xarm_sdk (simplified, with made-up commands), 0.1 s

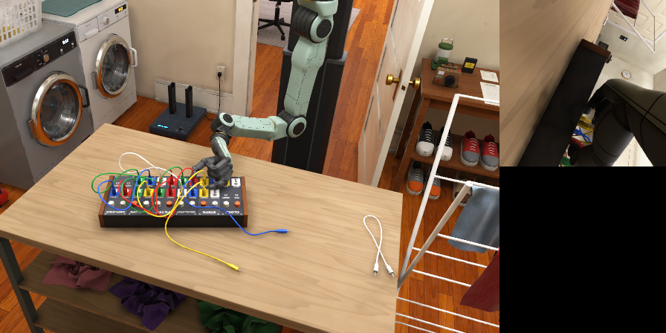R 617 -206 71, 89 -39 -23, 41 91 5, 42, tips 19 14 144, 19 98 145, 8 52 89, -14 48 79. Base. Camera 1662 220 993, -77 -20 -60, -30 95 6
arm.set_servo_cartesian([617.5, -206.2, 71.4, 168.6, 76.6, 145.0])
arm.set_gripper_position(311)
arm.move_thumb(18.9, 14.2, 143.8)
arm.move_index(18.9, 98.4, 145.2)
arm.move_middle(7.9, 52.4, 89.2)
arm.move_ring(-13.8, 48.3, 79.5)
base.move(0.0, 0.0, 0.0)

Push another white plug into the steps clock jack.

arm.set_servo_cartesian([610.1, -202.7, 78.9, 168.6, 76.6, 144.9])
arm.move_thumb(19.5, 14.1, 143.8)
arm.move_index(18.9, 98.3, 145.2)
arm.move_middle(7.9, 52.5, 89.3)
arm.move_ring(-13.9, 49.0, 78.8)
